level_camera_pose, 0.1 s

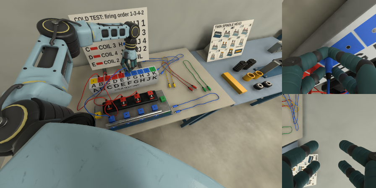R 453 153 225, -33 21 92, -16 -97 16, 30, tips 19 -23 131, 19 23 131, -19 23 131, -19 -23 131. L -82 445 467, -14 95 -27, 88 0 -48, 0, tips 19 4 129, 19 -5 130, -19 -12 131, -19 11 131. Base. Head 25 58. Camera 1391, 0 85 53, 100 0 0
R613538306467521592484403516030t500500500i500500500m500500500r500500500 L480611367486595473588500452000t500500500i500500500m500500500r500500500 B500500500 E500500

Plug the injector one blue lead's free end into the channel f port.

Rt500500499 Lt500503498i500504494m500509493r500491493
